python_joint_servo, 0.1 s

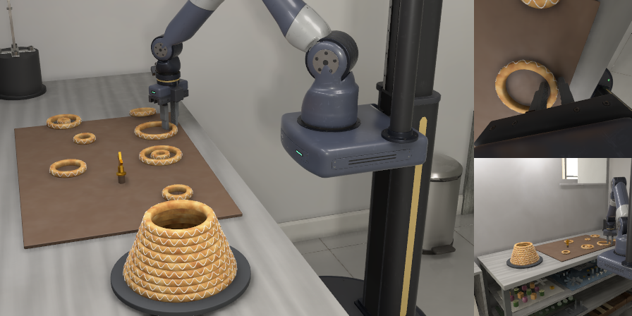R joints 40 51 88 0 41 20, 418 -295 21, 0 0 -100, -86 -50 0, 24. Torso joints 526. Base. Camera 808 1578 725, -28 -88 -39, -95 30 0
arm.servo_j([0.691, 0.882, 1.535, 0.002, 0.721, 0.351])
arm.gripper.move(0.024)
torso.move(0.526)
base.move(0.000, 0.000, 0.000)

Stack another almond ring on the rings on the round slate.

arm.servo_j([0.690, 0.882, 1.532, 0.002, 0.725, 0.351])
arm.gripper.move(0.000)
